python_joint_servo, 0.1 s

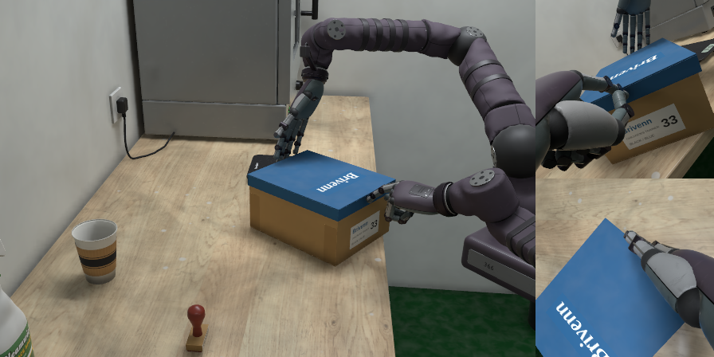R joints -44 -52 -63 103 -38 78 52, 290 -563 1088, 14 81 -57, 51 -56 -66, 32, tips 61 119 83, 27 159 110, 4 171 116, -18 162 110, -42 137 96. L joints 12 82 61 132 -153 39 81, 308 -307 978, -4 -46 -89, -28 86 -43, 0, tips 35 -88 105, 30 -118 140, 6 -31 67, -9 -29 61, -21 -30 56. Torso joints 541. Camera 1234 427 1624, -56 -71 -43, -78 62 0
right.servo_j([-0.769, -0.902, -1.092, 1.802, -0.661, 1.368, 0.899])
right.gripper.move(0.032)
right.move_thumb(0.061, 0.119, 0.083)
right.move_index(0.027, 0.159, 0.110)
right.move_middle(0.004, 0.171, 0.116)
right.move_ring(-0.018, 0.162, 0.110)
right.move_little(-0.042, 0.137, 0.096)
left.servo_j([0.206, 1.435, 1.068, 2.310, -2.662, 0.684, 1.416])
left.gripper.move(0.000)
left.move_thumb(0.035, -0.088, 0.105)
left.move_index(0.030, -0.118, 0.140)
left.move_middle(0.006, -0.031, 0.067)
left.move_ring(-0.009, -0.029, 0.061)
left.move_little(-0.021, -0.030, 0.056)
torso.move(0.541)

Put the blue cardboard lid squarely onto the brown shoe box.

right.servo_j([-0.784, -0.922, -1.109, 1.811, -0.664, 1.369, 0.899])
right.gripper.move(0.029)
right.move_index(0.028, 0.160, 0.110)
right.move_middle(0.005, 0.166, 0.122)
right.move_ring(-0.018, 0.158, 0.114)
right.move_little(-0.042, 0.137, 0.095)
left.servo_j([0.204, 1.446, 1.053, 2.303, -2.670, 0.684, 1.410])
left.move_index(0.032, -0.128, 0.136)
left.move_middle(0.006, -0.031, 0.068)
left.move_little(-0.021, -0.031, 0.056)
